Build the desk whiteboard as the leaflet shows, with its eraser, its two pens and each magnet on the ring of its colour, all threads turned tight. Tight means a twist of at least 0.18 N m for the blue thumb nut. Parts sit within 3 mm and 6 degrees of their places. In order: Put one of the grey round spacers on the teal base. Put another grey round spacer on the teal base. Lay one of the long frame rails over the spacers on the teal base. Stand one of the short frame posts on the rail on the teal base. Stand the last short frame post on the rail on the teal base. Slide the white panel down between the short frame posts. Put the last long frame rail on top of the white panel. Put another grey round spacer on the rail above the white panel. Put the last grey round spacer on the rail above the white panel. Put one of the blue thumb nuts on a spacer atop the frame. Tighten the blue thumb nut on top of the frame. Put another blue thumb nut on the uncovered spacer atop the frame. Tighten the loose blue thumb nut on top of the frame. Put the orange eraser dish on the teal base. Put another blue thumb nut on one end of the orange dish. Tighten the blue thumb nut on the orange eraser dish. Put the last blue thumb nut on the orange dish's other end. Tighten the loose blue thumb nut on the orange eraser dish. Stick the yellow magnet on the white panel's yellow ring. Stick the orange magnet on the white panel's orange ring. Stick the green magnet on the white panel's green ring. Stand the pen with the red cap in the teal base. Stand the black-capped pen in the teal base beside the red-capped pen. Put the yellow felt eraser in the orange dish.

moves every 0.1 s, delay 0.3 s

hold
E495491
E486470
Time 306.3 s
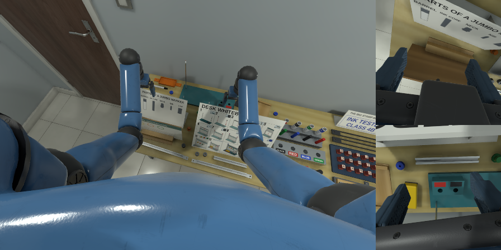C565 R562687368500600500401500512094e557637289 L442673378500600500599500488094e445638301 E506565

E476450
E474446
E481462
hold
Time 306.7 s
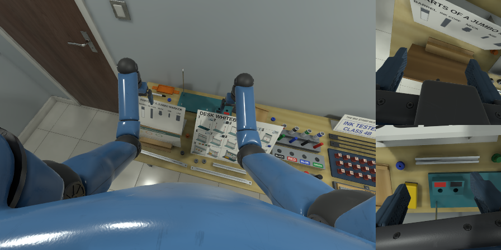C561 R557688369500600500400500509094e555638290 L438674375500600500600500491094e443639298 E505561

hold
hold
hold
hold
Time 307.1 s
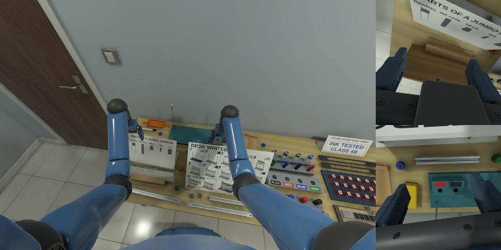C552 R546691371500600500400500501094e550641291 L427677367500600500600500499094e438641291 E500552

hold
L514502503504502501500
L530505506508505502460
L542504507511508503460
L548501506514510503460
L547498505514511501500
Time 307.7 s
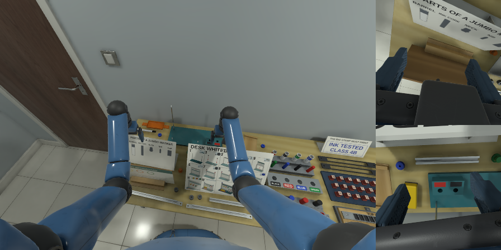C552 R546691371500600500400500500094e550641291 L429677367500600502600500498094e439642290 E500552

R500499499 L542494503513513500460
L535491500512515500500
L530489497511515500500
L526489493510516500500
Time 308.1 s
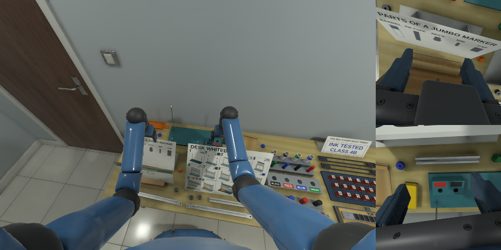C552 R546691371500600500400500500094e550641291 L446678369497598519599506487077e446646281 E500552

L523490489508517501500
L522493484506518502500
L523496479505519501500
L524501475504519500500
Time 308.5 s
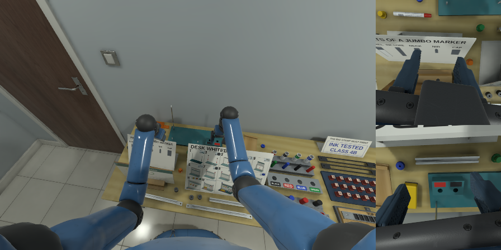C552 R546691371500600500400500500094e550641291 L462674368504593538593511464054e449650273 E500552

L526505471502519500500
L527509468500519499500
L528513467499519498500
L528517466498518498500
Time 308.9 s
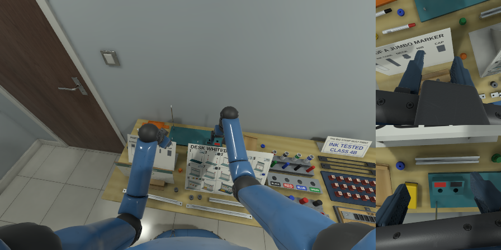C552 R546691371500600500400500500094e550641291 L472672360514589543579516440044e449652263 E500552

L527519465497518498500
L526521465496519497500
L524524466496519497500
L521527467496518498500
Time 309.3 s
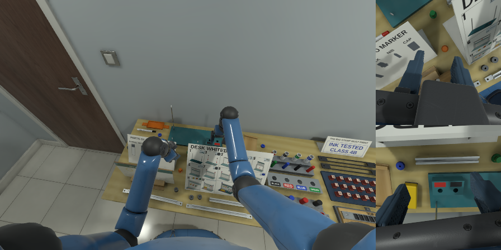C552 R546691371500600500400500500094e550641291 L485678345527589536559515420044e447654253 E500552

L519530468496518499500
L515534470496518500500
L511537472496519500500
L506538475496518501500
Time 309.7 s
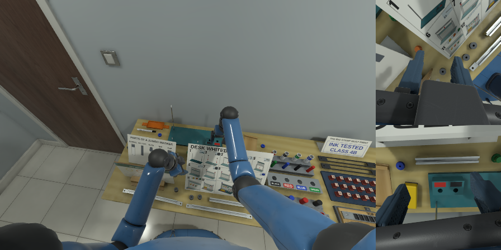C552 R546691371500600500400500500094e550641291 L495688330538590522534508406044e445654245 E500552

L502537479497517503500
L499534485498514503500
L497529489499512503500
L496522492500510503500
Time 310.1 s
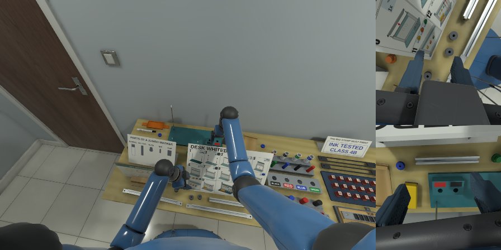C552 R546691371500600500400500500094e550641291 L500702319541591507510503401044e444654242 E500552

L496516494500507503500
L497509497500504502500
hold
hold
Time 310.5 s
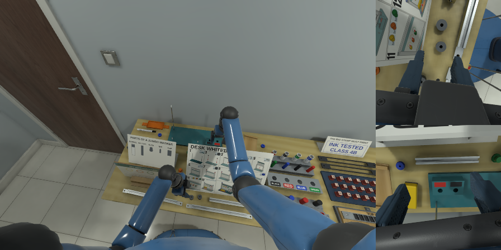C552 R546691371500600500400500500094e550641291 L499717312537593496487501401044e444654243 E500552

hold
hold
L503504499499500496500
L507508498498500491500
L509511498498500488500
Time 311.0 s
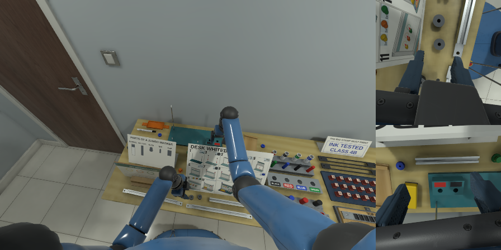C552 R546691371500600500400500500094e550641291 L499720312535593494484500401044e444654243 E500552

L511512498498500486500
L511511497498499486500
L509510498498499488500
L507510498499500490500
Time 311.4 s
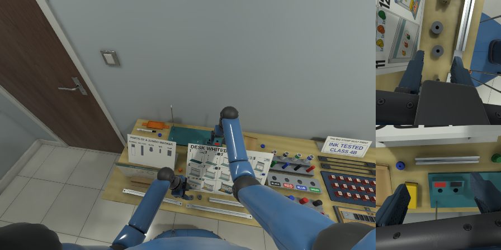C552 R546691371500600500400500500094e550641291 L501723311545589492483500401044e444654243 E500552

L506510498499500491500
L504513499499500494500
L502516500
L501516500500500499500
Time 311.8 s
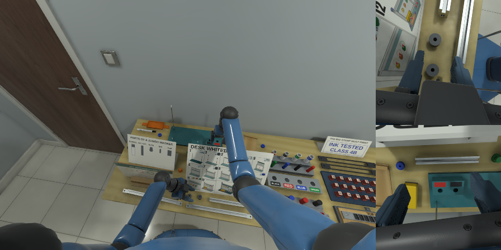C552 R546691371500600500400500500094e550641291 L505728310561578490484500401044e445654245 E500552

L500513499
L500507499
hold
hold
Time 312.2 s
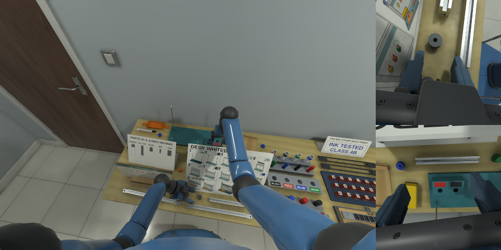C552 R546691371500600500400500500094e550641291 L507735310566574489484500401044e446654248 E500552

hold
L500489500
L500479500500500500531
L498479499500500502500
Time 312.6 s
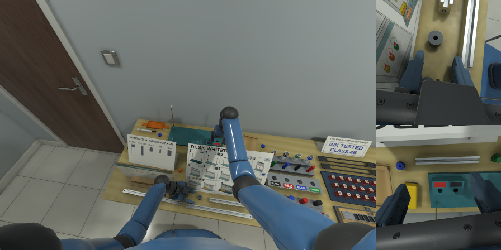C552 R546691371500600500400500500094e550641291 L507736310566574489484500401044e446654249 E500552

L497483500500500504500
L495486501501500508500
L492488502502500511500
L490489503502500513500
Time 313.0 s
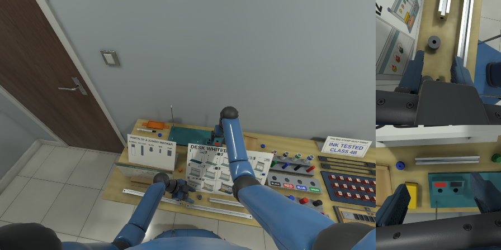C552 R546691371500600500400500500094e550641291 L506730310565575489484500401044e445654246 E500552

L489490502502500513500
L490491502502500512500
L492492501502501511500
L494493501501501509500
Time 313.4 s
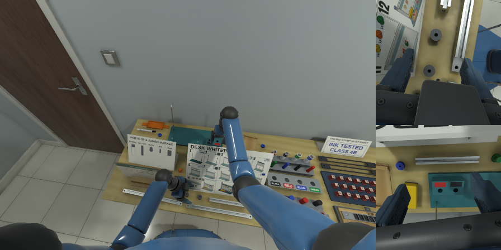C552 R546691371500600500400500500094e550641291 L502723311550586492484500401075e444654243 E500552

L495495501501500506500
L498497501501500503500
hold
L500500500
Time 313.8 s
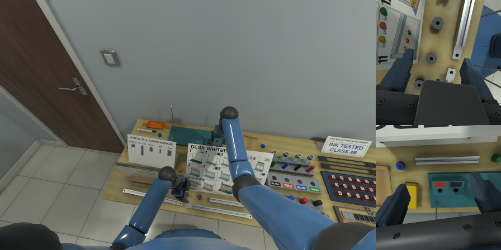C552 R546691371500600500400500500094e550641291 L499720311537593494484500401075e444654243 E500552

hold
L500500499
L501498495498498502500
L502496492496496504469
L504492495495493506500
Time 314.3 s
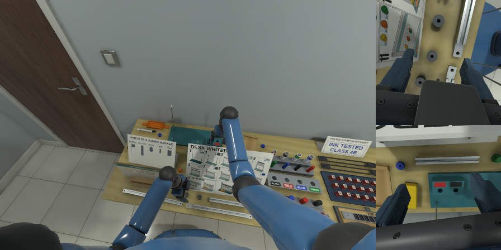C552 R546691371500600500400500500094e550641291 L499720311535593494484500401075e444654243 E500552

L505489499496491507500
L503490501498489509500
L500494502500487510500
L497499502501487510500
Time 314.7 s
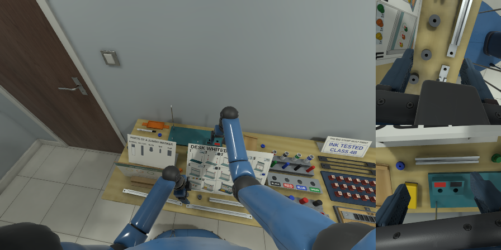C552 R546691371500600500400500500094e550641291 L500717309529595492492494401075e444654244 E500552

L495502503501487510500
L494504505501487509500
L496505507501488508500
L498505507501490507500
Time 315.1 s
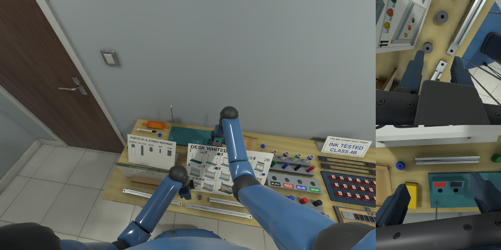C552 R546691371500600500400500500094e550641291 L500715310518598496509494401044e446654246 E500552

L499504506501492506500
L500504504501493505500
L500503503500495504500
L500501501500497502500
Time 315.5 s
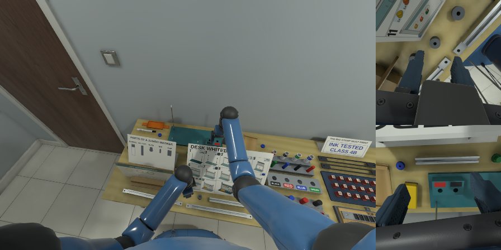C552 R546691371500600500400500500094e550641291 L498718313504600499529498404044e448654249 E500552

hold
hold
L500500500
L500501500500501499500
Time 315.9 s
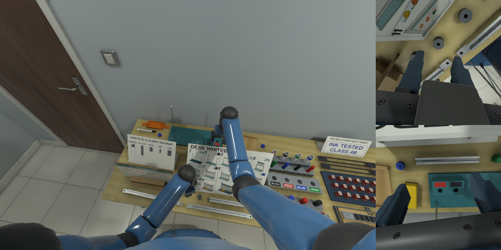C552 R546691371500600500400500500094e550641291 L498719314500600500536500407044e450654251 E500552

L501503500502500495500
L501505500503500491500
L501507500505500487500
L502508500506500485500
L501509500506500484500
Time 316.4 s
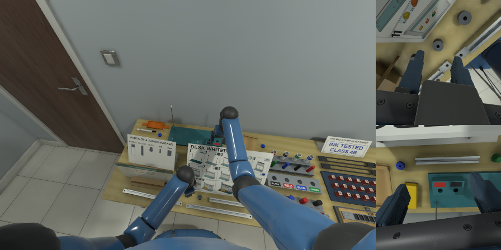C552 R546691371500600500400500500094e550641291 L498720314505600502535500407044e449654249 E500552

L502509501507500483500
L502509500507500482500
L502508500506500483500
L501507500506500484500
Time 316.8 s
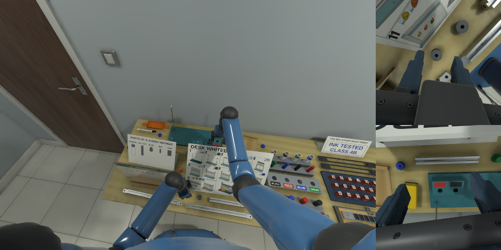C552 R546691371500600500400500500094e550641291 L499724314527596510535500406044e443654242 E500552

L501507500506500485500
L500507500505500488500
L501506501505500490500
L501510500503500492500
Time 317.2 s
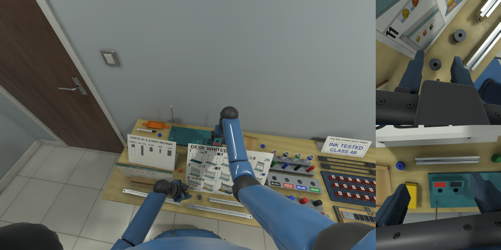C552 R546691371500600500400500500094e550641291 L500727315548586517535499406044e440654234 E500552

L500515499501500495500
L500516500
L500514500
L500508500
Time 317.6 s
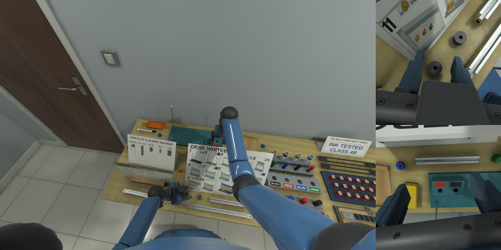C552 R546691371500600500400500500094e550641291 L500731315562575523535500406044e441653232 E500552

hold
hold
L500500500500500500470
L500500500
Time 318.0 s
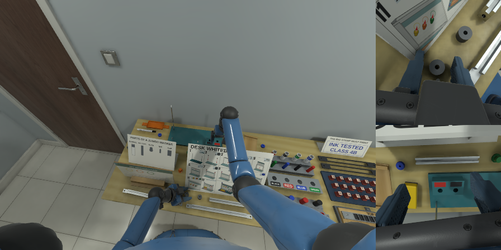C552 R546691371500600500400500500094e550641291 L500736315563574523535499406044e442654235 E500552

hold
hold
hold
hold
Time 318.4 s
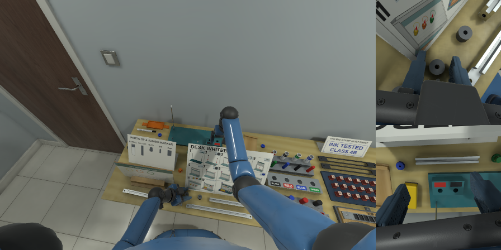C552 R546691371500600500400500500094e550641291 L500736315563574523535500406039e442654235 E500552

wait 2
R499495512502499499500 L500486500
R498491524504497497500 L499472499
R497490525505497497500 L497461498499497499500
R497491519504498498500 L494454498499493498500
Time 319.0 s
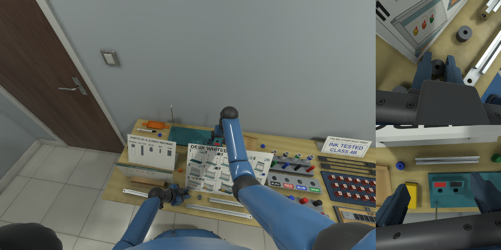C552 R546691371500600500400500500094e550641291 L500736315563574523535499406023e442654235 E500552

R499494510 L489451497498489496500
L486451496498486495500
L485452496497485495500
L484454498497484495500
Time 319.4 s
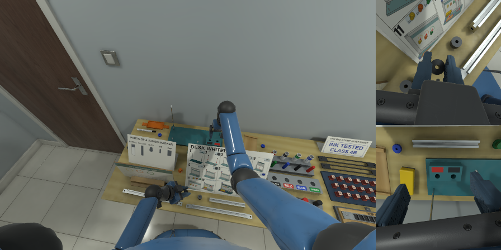C552 R545687380504600506400504497094e549637297 L498720314562574526540498408023e439652226 E500552

R500500500 L482458501497483495500
L481462504496483496500
L481467509496482496500
L480472515497482498500
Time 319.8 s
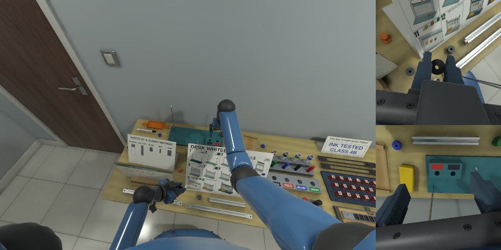C552 R545686381504600506400504497094e549636298 L493702313561571535556492418023e438649214 E500552

L478479521497483500500
L476484527496483501500
L475488532496483502500
L474491534496483503500
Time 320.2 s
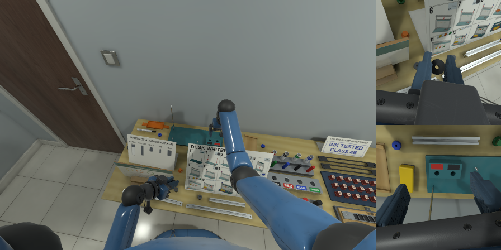C552 R545686381504600507400504497094e549636298 L483684316553570548577484439023e439647210 E500552

L472494535496483504500
L471495535495483505500
L470496532495484506500
L469497528495484506500
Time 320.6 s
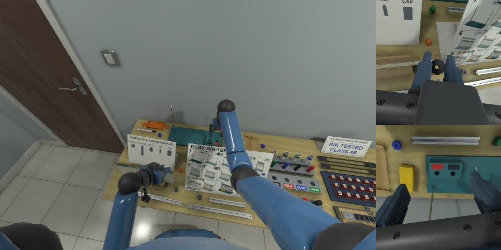C552 R545686381504600507400504497094e549636298 L474679328540574554589483458023e442651220 E500552

L471498523495485506500
L473498519494486505500
L476499514494489505500
L480500509495491505500
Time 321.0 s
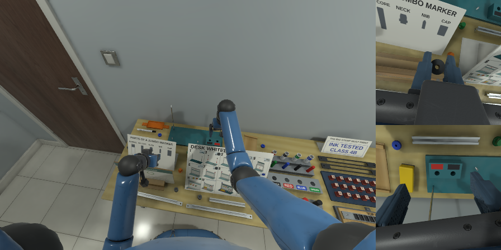C552 R545686381504600507400504497094e549636298 L459677344517581556598488487023e444654235 E500552

L484501505496493504500
L488501503497494503500
L494500501
hold
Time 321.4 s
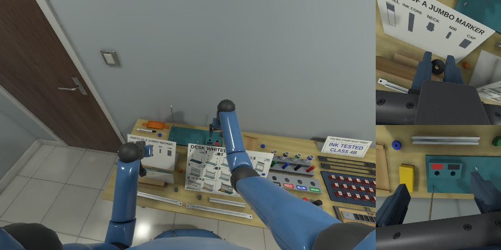C552 R545686381504600506400504497094e549636298 L448677351501586551600496505023e445654246 E500552

hold
hold
L500500500 B501501496
B504503486
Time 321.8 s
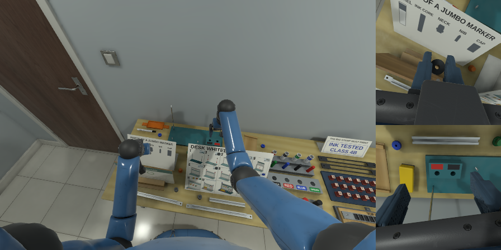C552 R545686381504600506400504497094e549636298 L445677352496588548599499510023e445654249 E500552

B509507471
B513511456
B517513444
B519515436
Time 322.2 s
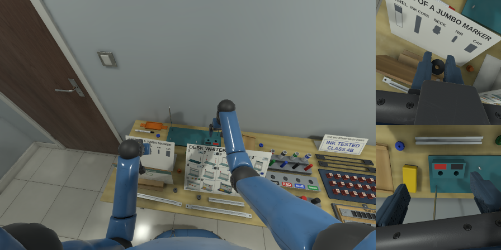C552 R545686381504600507400504497094e549636299 L445677352496587548599498510023e445654249 E500552

B521516432
B521516431
B520514434
B517513441
